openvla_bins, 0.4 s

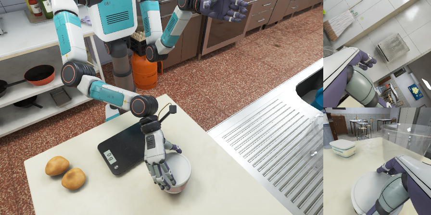R 42 192 611, 58 70 42, -25 64 -73, 93, tips 19 -16 119, 21 98 121, 3 111 121, -12 113 115, -29 102 98. L 197 -310 586, -9 60 -80, -100 -6 6, 93, tips 15 10 122, 21 -103 119, 4 -105 123, -13 -106 119, -28 -102 98. Camera 672, 0 -68 -73

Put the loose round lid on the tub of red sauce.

134 131 128 131 123 135 249 128 128 128 128 128 128 128 128 128 128 128 128 128 128 128 128 128 128 128 128 128 255 128 128 128 128 128 128 128 128 128 128 128 128 128 128 128
